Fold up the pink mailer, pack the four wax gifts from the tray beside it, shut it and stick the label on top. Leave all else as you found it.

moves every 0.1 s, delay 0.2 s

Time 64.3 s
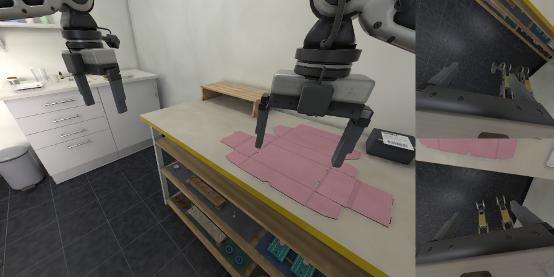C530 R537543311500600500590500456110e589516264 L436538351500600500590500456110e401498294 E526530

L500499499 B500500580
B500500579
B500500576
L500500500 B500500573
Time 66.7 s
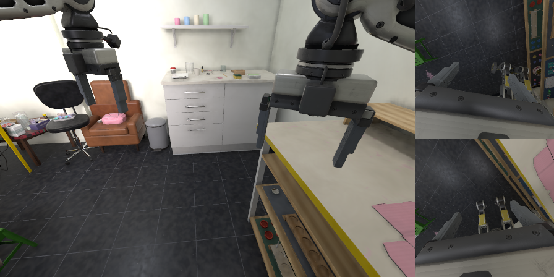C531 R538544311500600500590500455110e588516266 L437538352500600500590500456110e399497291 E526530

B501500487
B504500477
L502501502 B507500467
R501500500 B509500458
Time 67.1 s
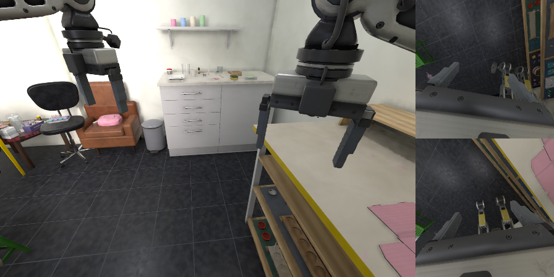C530 R538543311500600500590500456110e588516267 L437538352500600500590500456110e399497291 E526530

L501499500 B511499450
B513499443
B514499437
L501500500 B514500431
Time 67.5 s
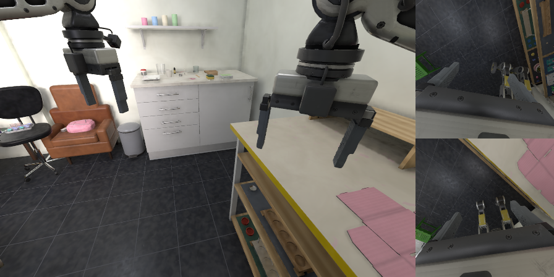C530 R538543311500600500590500455110e588516267 L437538352500600500590500456110e399497292 E526530

B515499426
R501500499 L501500500 B516499423
B517499421
B517499419
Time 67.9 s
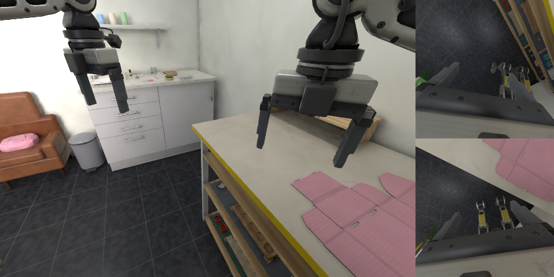C530 R538543311500600500590500455110e588516266 L437538352500600500590500456110e400497292 E526530

B517498419
B516498421
B515499424
B515499427
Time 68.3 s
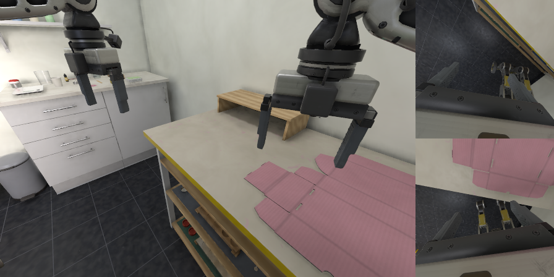C530 R538544311500600500590500455110e588516266 L437538352500600500590500456110e400497292 E526530

L499500500 B514499432
B513499437
B511500444
R499500500 B510500452
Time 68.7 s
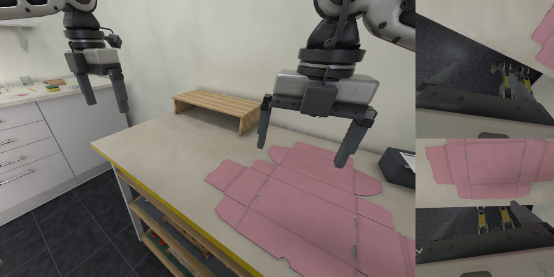C530 R538544311500600500590500455110e587516268 L437538352500600500590500456110e397497289 E526530

B508500461
L499500499 B507500469
R499499500 B505500478
B502500488
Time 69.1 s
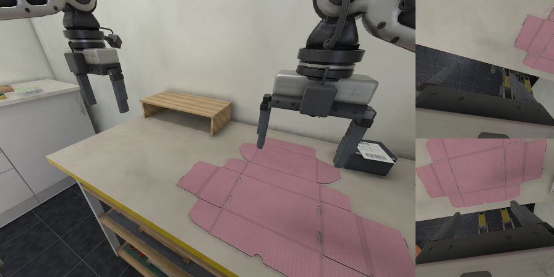C530 R538544311500600500590500455110e587516267 L437538352500600500590500456110e398497291 E526530

R499500500 L498500500
hold
hold
hold
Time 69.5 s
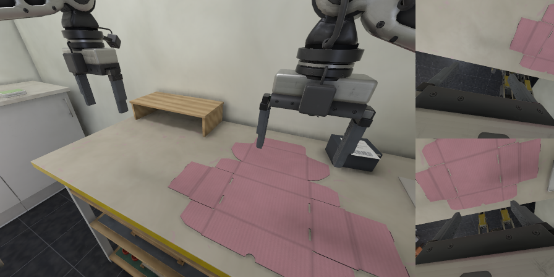C530 R538543311500600500590500455110e588516267 L437538352500600500590500456110e399497292 E526530

R500500500
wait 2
E499501
E484515
E457539
E431563
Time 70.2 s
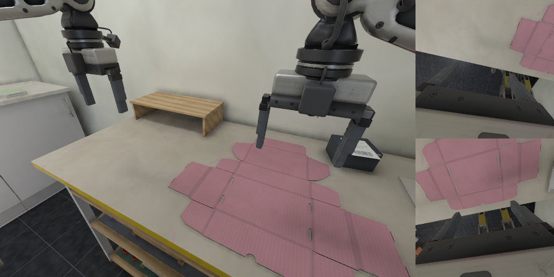C531 R537543311500600500590500456110e588516267 L436538351500600500590500456110e399497291 E526531

E421573
E434561
hold
hold
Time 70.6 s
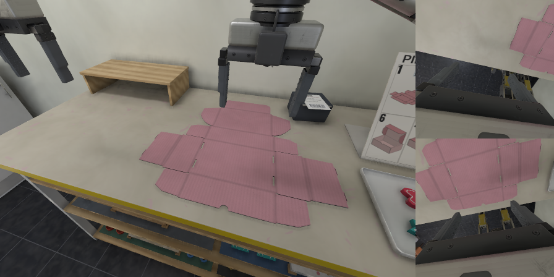C545 R514538320500600500598500481110e574511291 L406532332500600500598500482110e386492264 E511545

hold
hold
hold
hold
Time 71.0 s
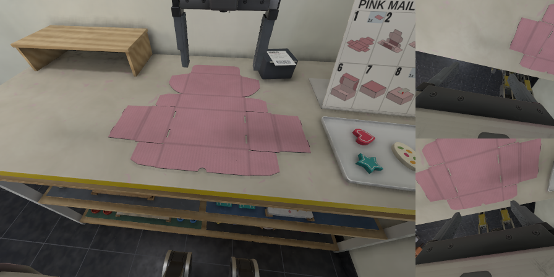C550 R505536322500600500600500491110e568509299 L396531324500600500600500491110e383490254 E505550

hold
R502504503500500500496
R505509506500500500492e506499499
R507513509e508496497
R507513510500500500495e508495497
R507515510e508496497
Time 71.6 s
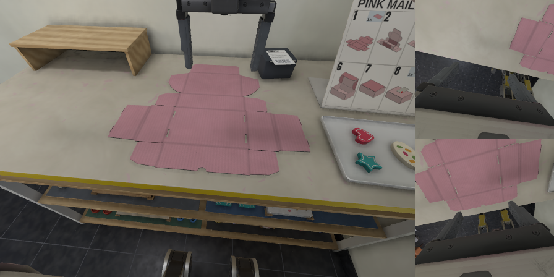C550 R507539324500600500600500491102e570509299 L396531324500600500600500491110e383491254 E505550

R507517510500500500496e508497497
R508520511
R507521512500500500496
R505523511
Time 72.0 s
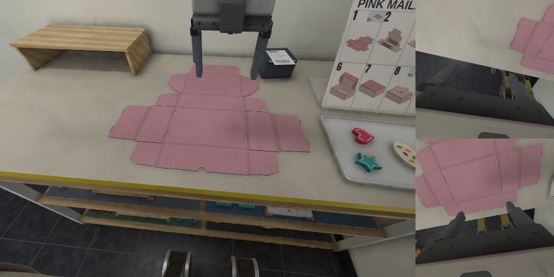C550 R510546328500600500600500491093e573508298 L396531324500600500600500491110e383490254 E505550

R504523511500500500496
R505524511
R506524511500501501496
R506524511
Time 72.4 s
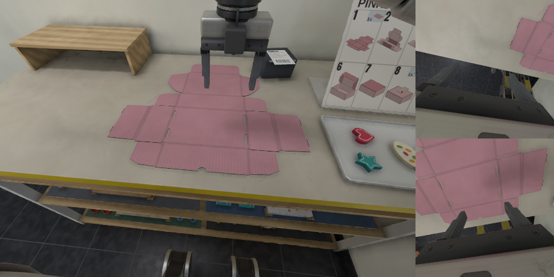C550 R512555333500600499600500491085e574512299 L396531324500600500600500491110e383490254 E505550

R505525511501500500496
R504525510
R504524509500500500495
R504523508
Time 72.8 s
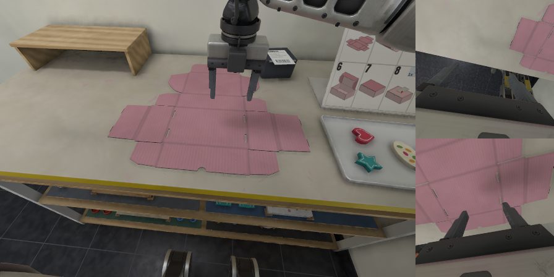C550 R515567338500600500600500490077e575519300 L396531324500600500600500491110e383490254 E505550

R504523507500500500496
R503522506
R502522506500500500496
R501520505
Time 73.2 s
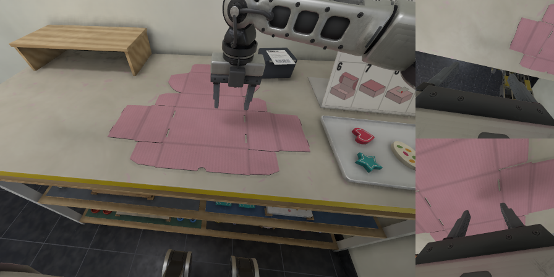C550 R516577341500600499600500490068e575525300 L396531324500600500600500491110e383490254 E505550

R501518503500500500496
R501516501
R501513500
R500507500
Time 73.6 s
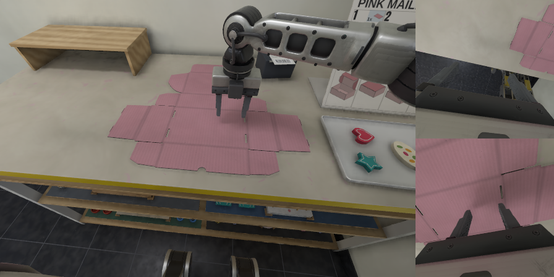C550 R517586343500600499600500490060e575529301 L396531324500600500600500491110e383490254 E505550

hold
hold
R500500500
hold
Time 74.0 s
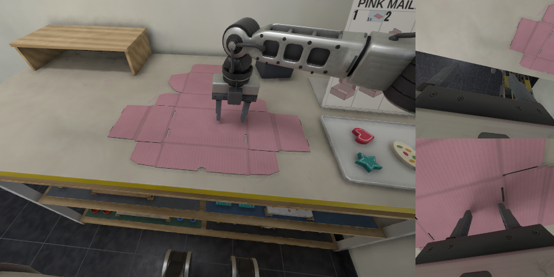C550 R517588343500600499600500490060e575530301 L396531324500600500600500491110e383490254 E505550

L499501499
L497502498500500499500
L495505496500499498500
L493509494500499498500
L491512492500499497500e492510491
L490515491500499496500
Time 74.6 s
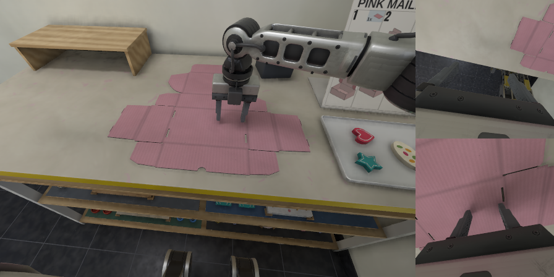C550 R517588343500600499600500490060e575530301 L395532322502600500600498492110e382492253 E505550

L492519490500499495500e489518489
L494523490499500494500
L497526491499501494500e489526491
L501530492500502493500
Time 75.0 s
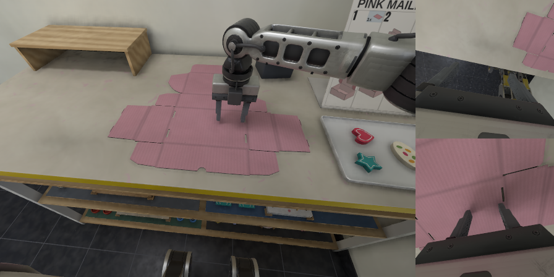C550 R517589343500600499600500490060e575530301 L391541318510600500599490493110e376501248 E505550

L508533494500504492500e490533495
L516534496500507491500
L524534499500509491500e494536505
Re500496500 L532532502500511491500
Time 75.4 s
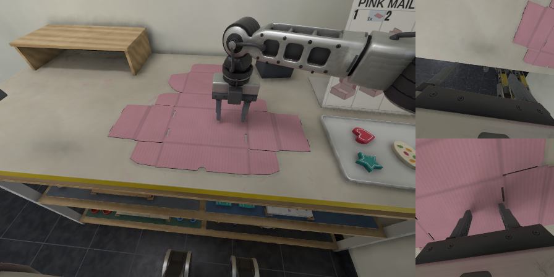C550 R517588343500600499600500490060e575530301 L394554315521598499597479487110e372515246 E505550

L540530505501514492500e499539517
L547526507502517492500e503546525
L554522508503519493500e506536528
L559515508505521495500e510525532
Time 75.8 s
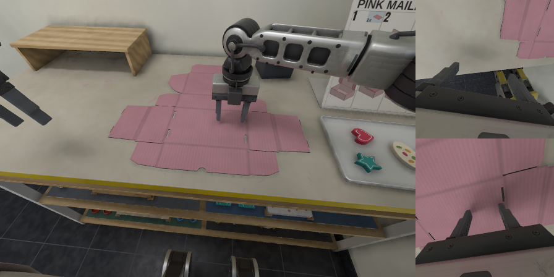C550 R517589343500600500600500490060e575529301 L411569317533594494589467467110e371534253 E505550

L564509506506523496500e514521537
L564505503506524498500e518516540
L561501500507524500500e520509540
L559498497509525501500e522503540
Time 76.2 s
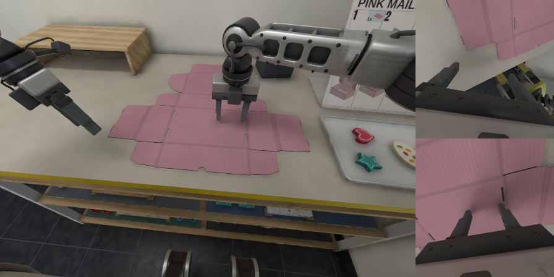C550 R517588343500600499600500490060e575529301 L437573319535593490570467437110e377542269 E505550

L555496494510525503500e524497539
L549495492510524504500e526491537
L543494490510523505500e525486533
L537495488510521507500e526483530
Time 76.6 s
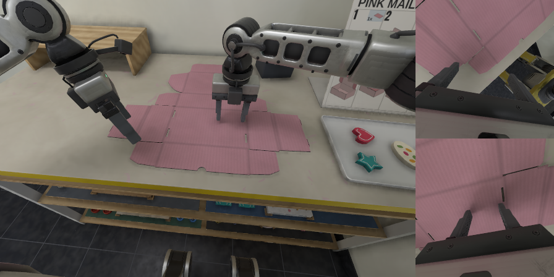C550 R517588343500600499600500490060e575529301 L461571317527596491543480412110e388541286 E505550

L532496488510520508500e525480527
L526497489509518507500e524479522
L520498490509516507500e522480518
L515498491508514507500e520479514
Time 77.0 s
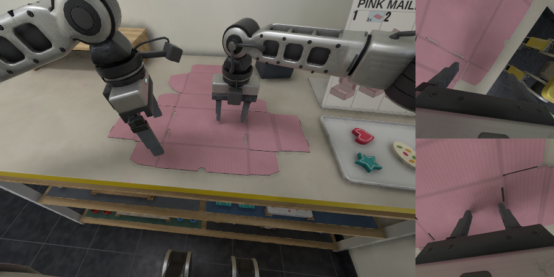C550 R517588343500600499600500490060e575529301 L475570312514599499515497401110e399533298 E505550

L511499492507512507500e517482511
L508499494506510506500e514483508
L506500495505508505500
L504499497504506504500e509491505
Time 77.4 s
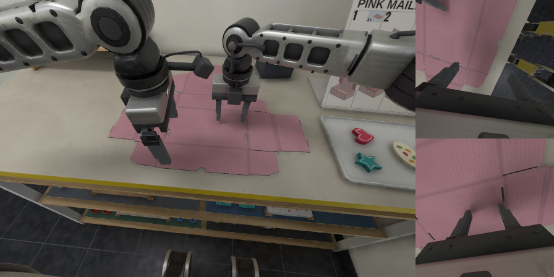C550 R517588343500600499600500490060e575529301 L480569309505600508498508400110e405527302 E505550

L502500498502503502500
hold
L500501500500500500500
hold
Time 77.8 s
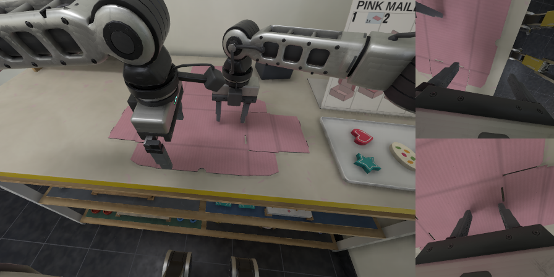C550 R517589343500600499600500490060e575529301 L482570307501599512490512401110e409524304 E505550

hold
R500502501 L501506500500500500483
R500504501 L502513500500500500467
R500505501 L502518501
R499504501 L502521501500500500483
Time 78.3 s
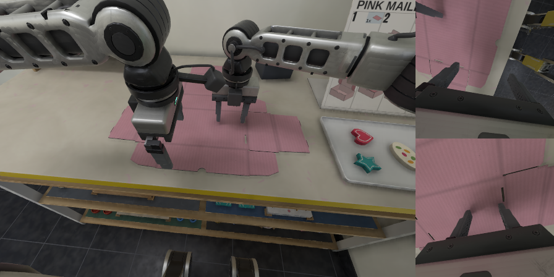C550 R517590343500600499600500490060e575530301 L482572308501599512490512401080e410525305 E505550

R499504500 L503522501
R499504500 L503523501
R500504500 L503522501
R500504500 L502521500e502508501
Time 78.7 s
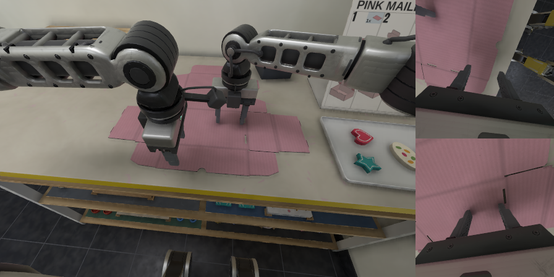C550 R517592343500600499600500490060e574531301 L483581308501599512490512401060e411530305 E505550

R500504500 L501519500
R500505500 L500514501
L500508501
hold
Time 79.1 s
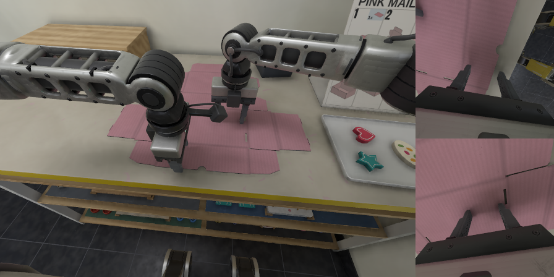C550 R517590344500600500600500490060e574530301 L484588308501599512490512401060e411532306 E505550

hold
hold
L500502502
R500505500500500500500 L500504503
L500504503
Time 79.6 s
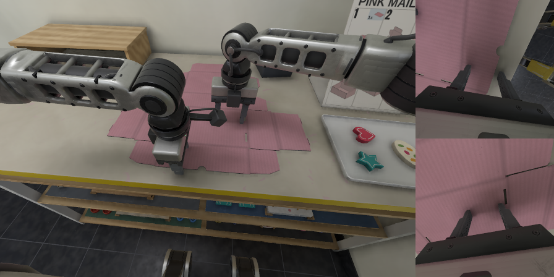C550 R517590344500600500600500490060e574530301 L484589308501599512490513401060e411532306 E505550

L501503502
L501502502
L501502503
L501501504
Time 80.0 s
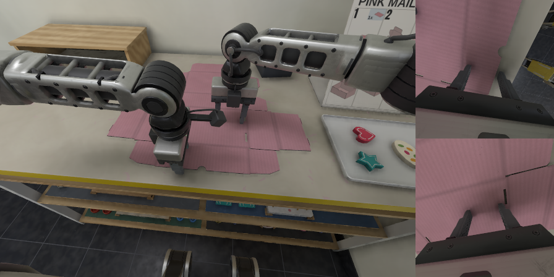C550 R517590344500600500600500490060e574530301 L484590309501599512490512401060e411533306 E505550

L500501505
L500501504
hold
hold
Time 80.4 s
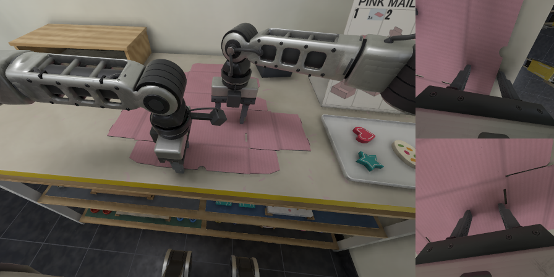C550 R517590344500600500600500490060e574530301 L484590310501599512490512401060e411533306 E505550

L500500501
L500498501
L500496501
L500495501
L500494501
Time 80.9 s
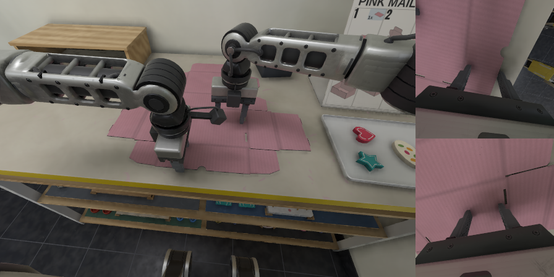C550 R517590344500600500600500490060e574530301 L484590310501599512490512401060e411533306 E505550

L500492502
L500491503
L500492503
L500492503
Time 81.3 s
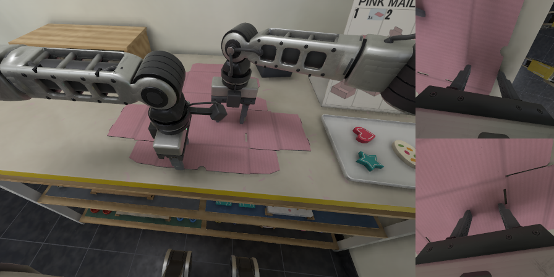C550 R517590344500600500600500490060e574530301 L484587311501599513490513401060e411531306 E505550

L501491503
L501494502
hold
hold
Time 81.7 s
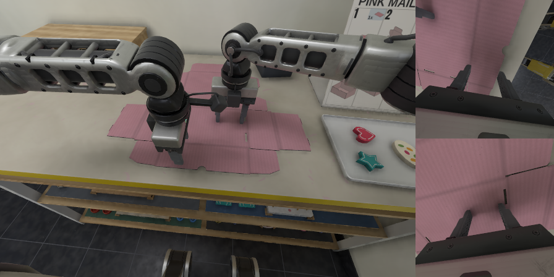C550 R517590344500600500600500490060e574530301 L484583312501599512490513401060e411529306 E505550

hold
hold
L500501501
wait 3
R500507500 L499505496
R500508500 L498511491
L499514491
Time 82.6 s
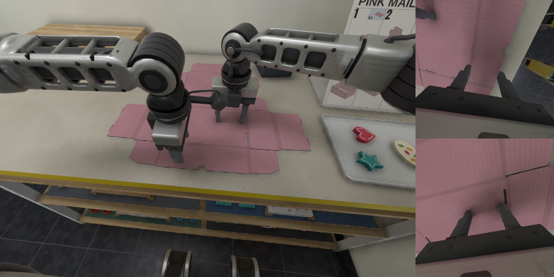C550 R517590344500600500600500490060e574530301 L484583312501599513490513401060e411530306 E505550

L500514495
L500513499
L500509502
L500505504
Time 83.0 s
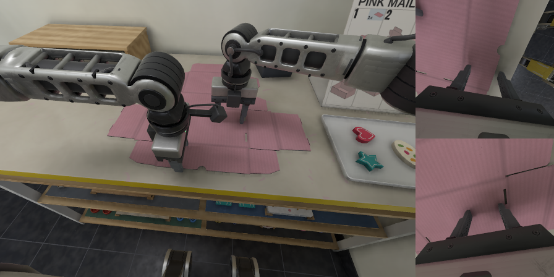C550 R517591344500600500600500490060e574530301 L484588309501599512490513401060e411532306 E505550

L500502505
L500501506
L501501506
L501501505
